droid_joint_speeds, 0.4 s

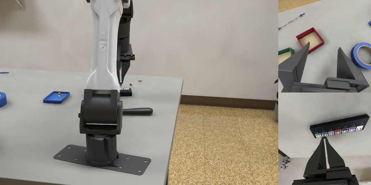R joints 16 26 87 47 87 -9, 468 -176 874, 31 15 -94, -44 90 0, 6. L joints -52 -40 157 38 39 111, 291 339 940, 77 -27 -57, -42 -90 -14, 75. Camera -505 -576 1167, 90 31 -30, 33 -94 1

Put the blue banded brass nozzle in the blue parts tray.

[0.04, -0.03, 0.02, 0.01, 0.01, 0.01, 0.97, 0.00, 0.00, 0.00, 0.00, 0.00, 0.00, 0.00]
